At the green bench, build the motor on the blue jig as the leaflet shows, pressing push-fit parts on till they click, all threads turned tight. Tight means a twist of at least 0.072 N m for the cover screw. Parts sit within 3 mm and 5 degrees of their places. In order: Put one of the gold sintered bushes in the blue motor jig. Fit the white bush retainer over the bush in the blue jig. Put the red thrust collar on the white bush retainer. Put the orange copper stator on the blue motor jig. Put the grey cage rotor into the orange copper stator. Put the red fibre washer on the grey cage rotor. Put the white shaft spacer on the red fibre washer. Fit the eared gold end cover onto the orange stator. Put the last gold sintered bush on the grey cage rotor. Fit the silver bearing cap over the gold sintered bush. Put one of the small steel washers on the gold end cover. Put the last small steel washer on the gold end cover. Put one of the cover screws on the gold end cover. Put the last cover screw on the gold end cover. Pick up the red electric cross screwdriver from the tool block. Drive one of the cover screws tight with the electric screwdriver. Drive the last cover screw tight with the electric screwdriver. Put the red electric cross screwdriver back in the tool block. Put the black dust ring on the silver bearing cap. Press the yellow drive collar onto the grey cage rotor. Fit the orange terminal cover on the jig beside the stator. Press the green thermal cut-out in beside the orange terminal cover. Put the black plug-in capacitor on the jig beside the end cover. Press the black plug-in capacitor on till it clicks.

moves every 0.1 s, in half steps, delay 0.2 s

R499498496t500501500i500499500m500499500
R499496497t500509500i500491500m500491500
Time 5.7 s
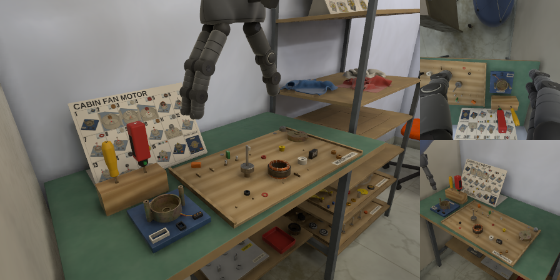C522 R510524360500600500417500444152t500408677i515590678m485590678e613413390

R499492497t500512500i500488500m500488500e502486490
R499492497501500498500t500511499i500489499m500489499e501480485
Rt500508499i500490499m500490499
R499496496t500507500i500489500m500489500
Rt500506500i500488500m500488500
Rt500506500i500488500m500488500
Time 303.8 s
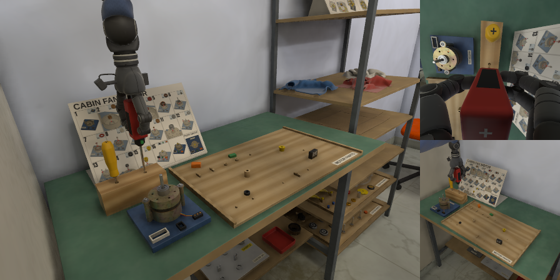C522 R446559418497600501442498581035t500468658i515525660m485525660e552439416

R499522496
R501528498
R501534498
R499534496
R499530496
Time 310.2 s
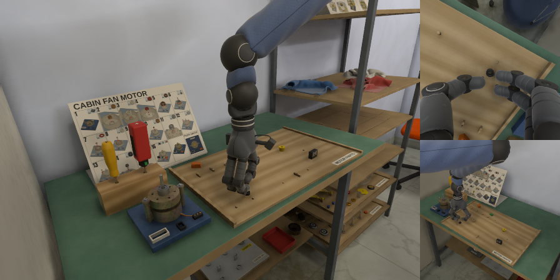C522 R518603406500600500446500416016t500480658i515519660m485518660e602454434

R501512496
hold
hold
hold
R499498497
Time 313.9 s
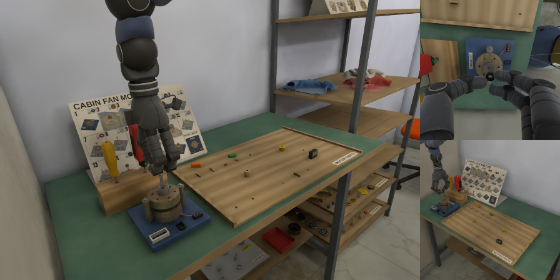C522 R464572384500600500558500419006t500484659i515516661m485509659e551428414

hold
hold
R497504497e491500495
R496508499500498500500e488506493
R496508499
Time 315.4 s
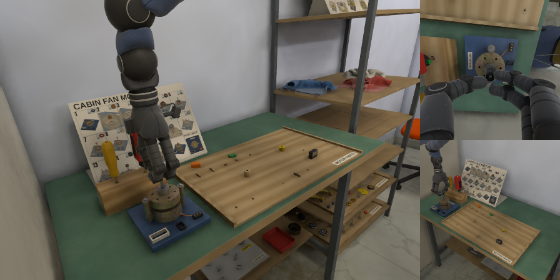C522 R463575384500600500559500419006t500484659i515516661m485509659e550429414

hold
R499504497
R499512497
R499520496
R499524496
R501524498
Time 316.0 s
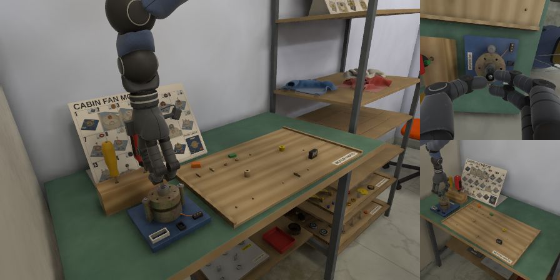C522 R463578384500600500559500419006t500484659i515516661m485509659e549431414

R501522498
R499516497
R499510497
hold
hold
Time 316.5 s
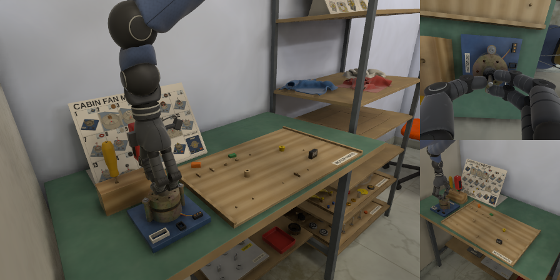C522 R463584384500600500559500419006t500484659i515516661m485509659e548436414

hold
hold
Rt500502499
Rt500501500i500498499
Rt500499500i500501500m500501500
Rt500498500i500502500m500502500
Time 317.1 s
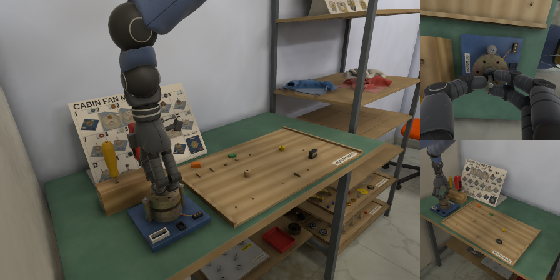C522 R464584384500600500559500419006t500484659i515516661m485509659e548436414

Rt500497500i500503500m500503500
Rt500498500
Rt500499500
hold
hold
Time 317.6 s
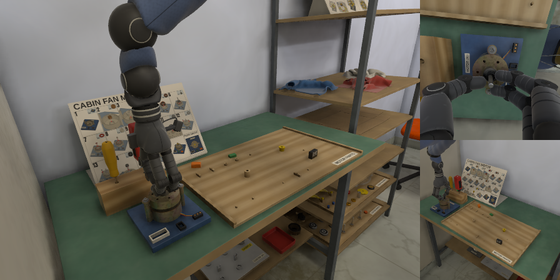C522 R463584384500600500559500419012t500481659i515519660m485512659e548436414

hold
R499482496
R501462498
R504442501i500498500m500504500e512462502
R510430508t500497500i500502500m500508501e516450502
R532428524t500496500i500503500m500509501
R554438545
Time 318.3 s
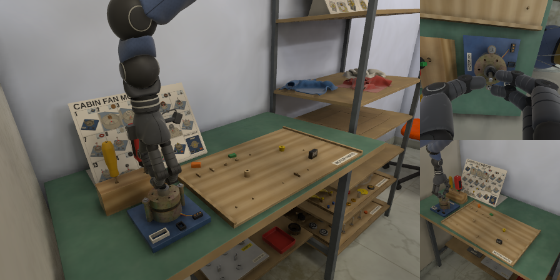C522 R464575384500600500559500419012t500481659i515518660m485513659e551427414

R574458565
R584482573
R585500576e582492532
R584510573e579498529
R583516571e578504526
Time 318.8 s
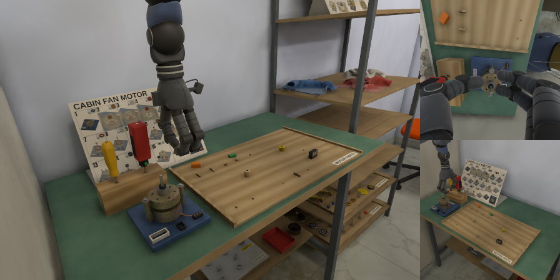C522 R482565400499600500559500419022t500477659i515521661m485521660e574419423

R586520574501502498500
R586522574e590526529
R586524574e597548531
R585526571e606566530
R585528571e596560522
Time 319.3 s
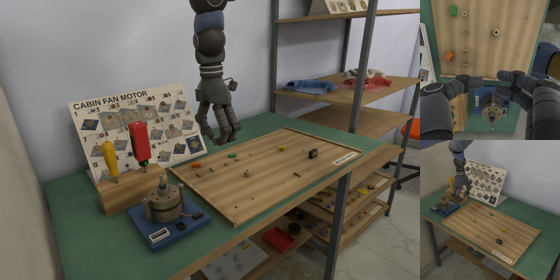C522 R505570421500600500558500419022t500477659i515521661m485521660e598424431

R582528573
R579524574
R583526571e585546508
R586526572e588546504
R588528575e577530500
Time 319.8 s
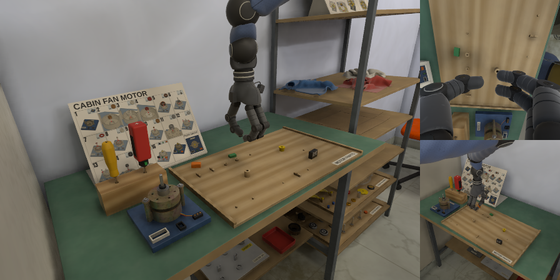C522 R528578441500600500558500419022t500477659i515521661m485521660e622435434

R584526573e558522498
R579524569e563530497
R574524565502500501500e563542496
R567522556e551534495
R552522545
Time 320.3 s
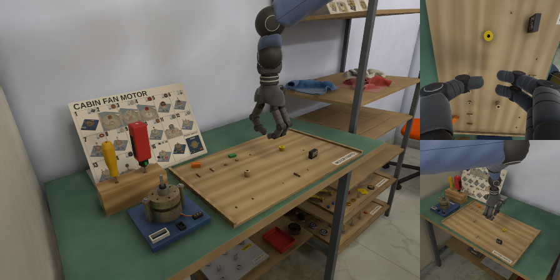C522 R550586461500600499558499419022t500477659i515521661m485521660e641443434

R533522527
R517524513
R505512504
R502502501
hold
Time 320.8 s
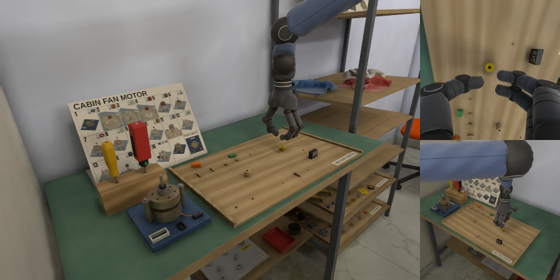C522 R561593470500600500558500419022t500477659i515521661m485521660e645447433

hold
R501506496
R501518496
R501528496
R499530497
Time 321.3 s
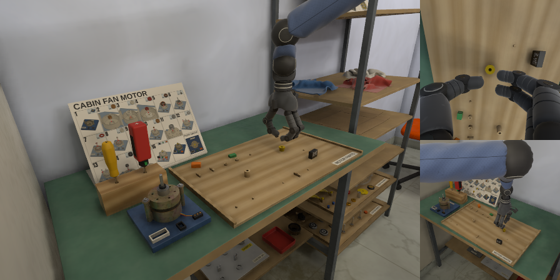C522 R561594470500600500558500419022t500477659i515521661m485521660e645449433

R499526497
R499522497
R501518496
R501510498
hold
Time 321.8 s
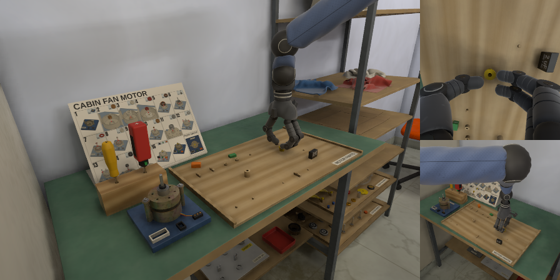C522 R561602470500600500558500419022t500477659i515521661m485521660e643453433

R499498497
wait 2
Rt500502499i500498499m500499499
Rt500504499i500497499m500498499
Rt500506500i500495500m500495500
Rt500504501i500495500
Rt500498501i500499500m500496501
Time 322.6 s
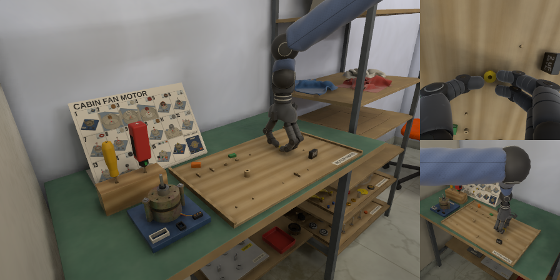C522 R561604470500600500558500419018t500480658i515520660m485520659e643454433

R499498496i500500499m500495500
Rt500498499m500495500
Rm500495500
R499496497m500495500
Rm500495500
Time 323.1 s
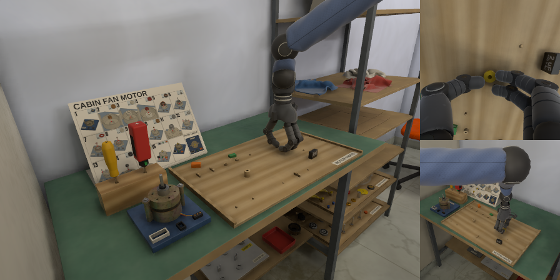C522 R561604470500600500558500419015t500479659i515519660m485513660e643454433

Rt500502500i500499500m500500499
Rt500505499i500497499m500499499
Rt500506500i500495500m500498500
Rt500501500i500499500m500500501
Rt500502499i500497499m500499500
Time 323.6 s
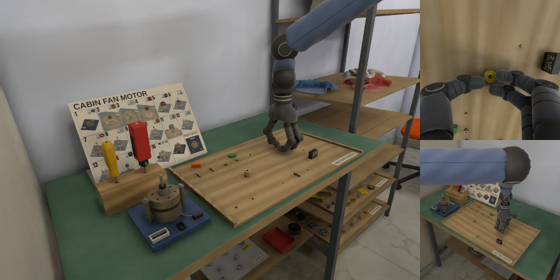C522 R561604470500600500558500419011t500480659i515519660m485509659e643454433

Rt500503498i500497498m500499499
Rt500504498i500496498m500498499
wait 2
R498484495
R495470492
R483458483
R469454469e486480503
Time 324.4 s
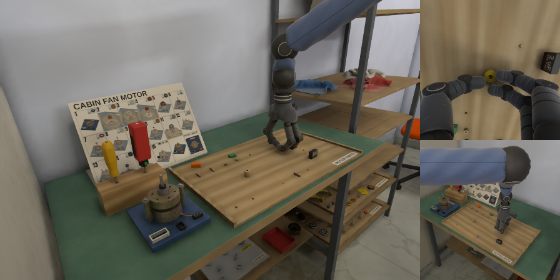C522 R561602470500600500558500419009t500481659i515519661m485506659e643452433

R448456451
R433462439
R423466431
R417468425e440490506
R417470423e436486506
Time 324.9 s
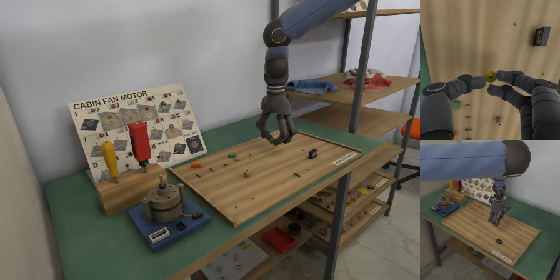C522 R549592459500600501558501419009t500481659i515519661m485506659e637448434

R416468422
R414468420
R420472422
R419468426e429494497
R417468425e423490495
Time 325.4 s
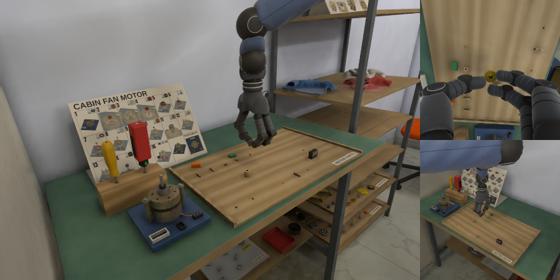C522 R526584439500600500558500419009t500481659i515519661m485506659e619445435

R416468420e422496493
R416464422e421492490
R417470423e417496489
R416468422e414494484
R417470423e417498482
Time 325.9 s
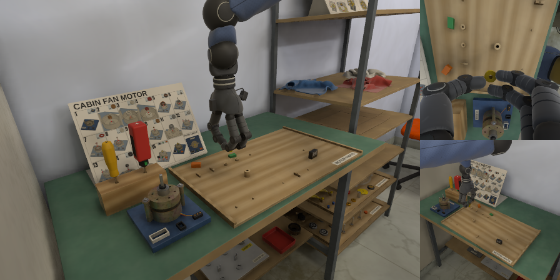C522 R504576419500600500558500419009t500481659i515519661m485506659e597442433

R418472421e413500477
R415464424e415490475
R418472421e411496470
R421470426
R425478430
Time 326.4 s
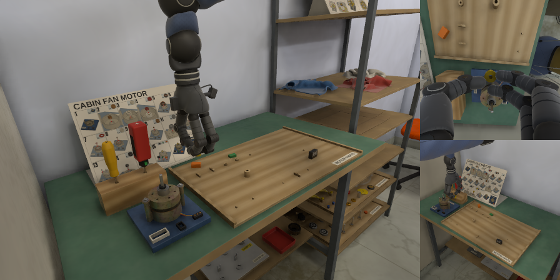C522 R481569399500600500558500419009t500481659i515519661m485506659e574439426

R438490443
R449506454
R470520470
R488526485
R498516495
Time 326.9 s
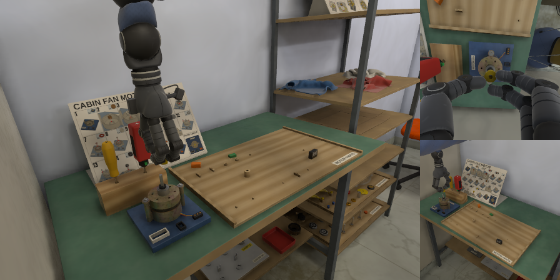C522 R465566385500600500558500419009t500481659i515519661m485506659e559440420

hold
hold
hold
R497502497
R497508497
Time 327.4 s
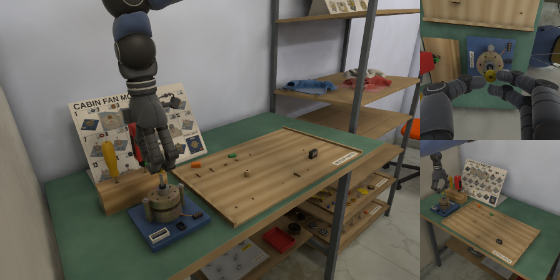C522 R463570383500600500558500419009t500481659i515519661m485506659e557443419

R499510497
R501506498
R501502498
R501502498
hold
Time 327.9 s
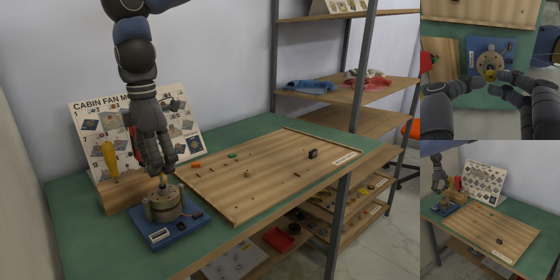C522 R463572384500600500558500419009t500481659i515519661m485506659e557445419

R499502497
hold
R499502496
hold
hold
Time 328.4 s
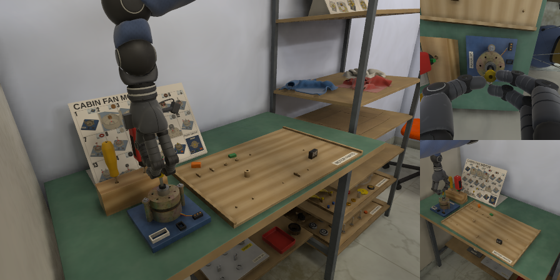C522 R463573384500600500558500419009t500481659i515519661m485506659e557446419

hold
R499506497
R501514498
R501520498
R499520497e491510495
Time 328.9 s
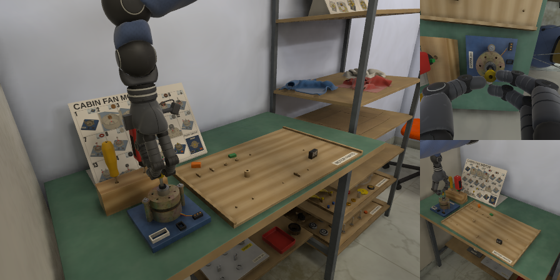C522 R463574383500600500558500419009t500481659i515519661m485506659e556447419

R499518497e492508497
R499512497e494510500
R501508496
hold
hold
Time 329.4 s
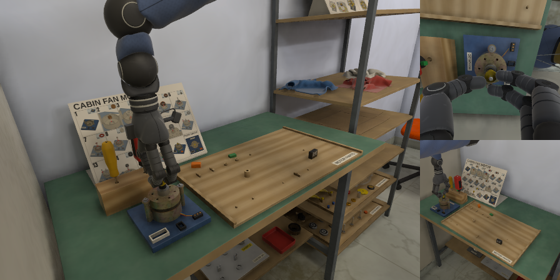C522 R463579384500600500558500419009t500482659i515519660m485506659e555449419

Ri500495498
hold
R499502497
R499504497501500498500
R499504497
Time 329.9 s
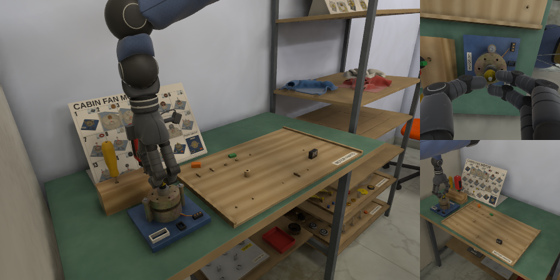C522 R463579384500600500558500419008t500482659i515519660m485506659e555449419

R499506497t500503499
R501508498
R501510498
R501512498
R499514496
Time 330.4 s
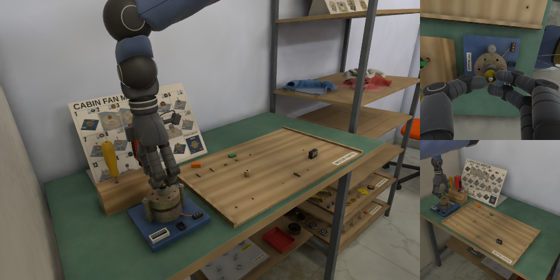C522 R463580384501600500558500419008t500482658i515519659m485506659e555449418

R499516496t500502500
R501518496t500503500i500495500
R501518498
R501518498
hold
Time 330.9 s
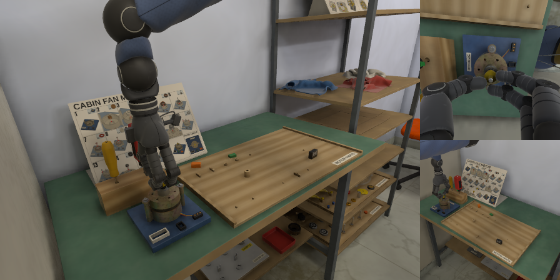C522 R463581384501600500558500419008t500483657i515519658m485506659e554450418

R501518496i500495501
hold
hold
R501508496t500501501i500497501
R501500496t500500501i500499500
R501500496t500498500i500501500m500502500
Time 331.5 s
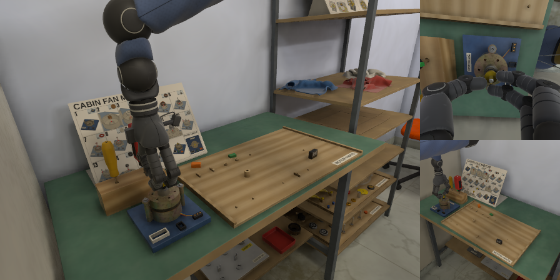C522 R463581384501600500558500419008t500483656i515520658m485506659e554450418

Rt500497500i500503500m500503500
R499500496t500496500i500504500m500504500
hold
Ri500502500m500503500
Rt500500501i500500501m500510501
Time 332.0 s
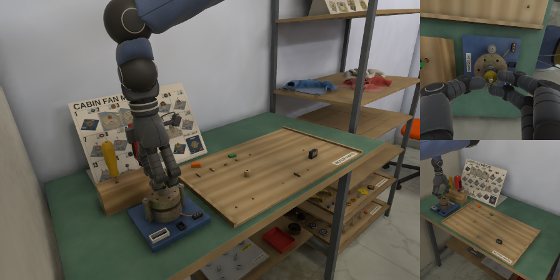C522 R463581384501600500558500419014t500479657i515522658m485509659e555450418

R501494498i500498502m500510501
R501482498500502500500t500500502i500497502
R500466500500506500500t500496501i500501501m500507500
R503450510500518500500t500491501i500507500m500510500
R507444526500530500500i500507500m500508500
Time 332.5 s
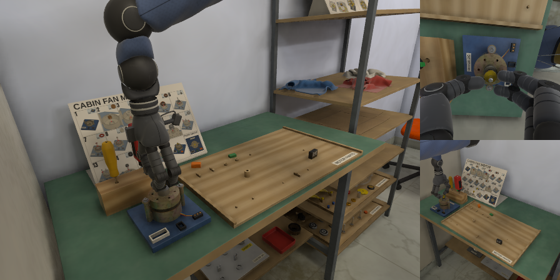C522 R463578384500600500557500418020t500478658i515522660m485520660e556448419

R515452552500546500500e529462513
R523468572500558500500e535462515
R523486583501566498500e537484516
R524500579501568498500
R523510577501570498500
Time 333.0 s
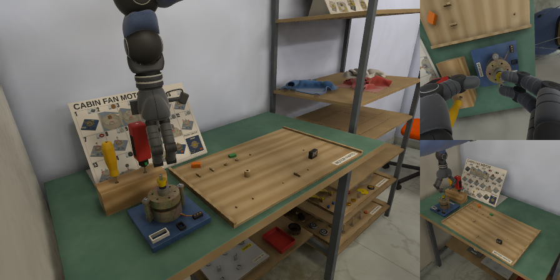C522 R467567397500600500522500402036t500470659i515529660m485528660e565440423

R522510574502570501500
R519514569502568501500
R520514567502568501500e521512508
R521518570503570499500e513500505
R519516569503568499500e514508507
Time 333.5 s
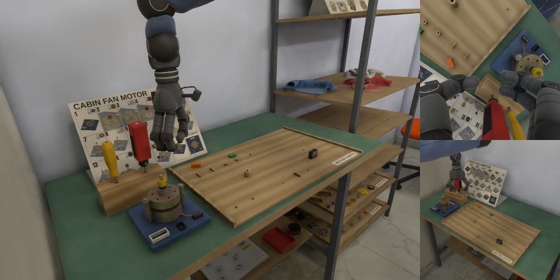C522 R473571418500600500458500409036t500470659i515529660m485528660e575446427

R521526570500568500500e523536508
R519526575502570501500e521544508
R521542570502566501500e518552504
R518546562502560501500e508548501
R514550548502550501500e501546498
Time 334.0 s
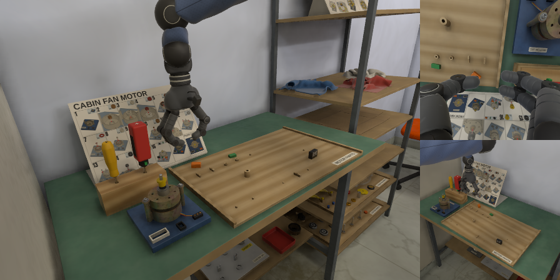C522 R479578438501600500412500453036t500470659i515529660m485528660e580454429

R511556529503538499500e496554494
R505548515502526501500e493544495
R502534505502516501500e493532495
R500516500
hold
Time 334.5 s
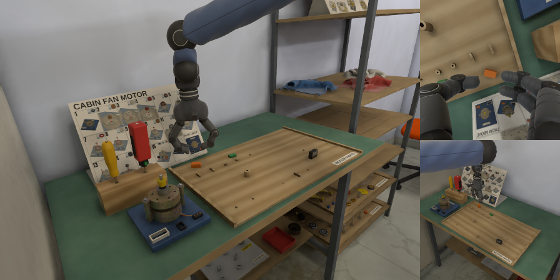C522 R482592448500600499401500489036t500470659i515529660m485528660e580464428

hold
hold
R499508496
R499518496
R498526495
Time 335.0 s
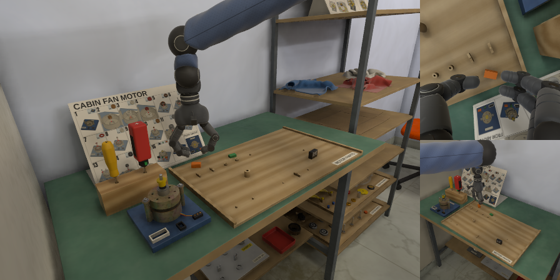C522 R482593448500600500400500490036t500470659i515529660m485528660e580465428

R497530497
R499530496
R499524496
R501518496
R501512498
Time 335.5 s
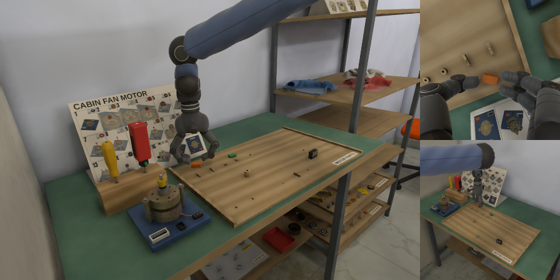C522 R482601448501600500400501490036t500470659i515529660m485528660e578469427

hold
hold
R499496496
hold
Rt500502500
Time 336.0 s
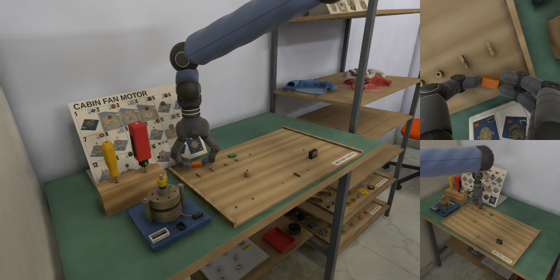C522 R482604448500600500400500490036t500470659i515529660m485528660e578471426

Rt500504499i500498499m500498499
Rt500504500i500496500m500497500
R499498497499500502500t500504500i500495500m500495500
Rt500503500i500495500
Ri500495500m500495500
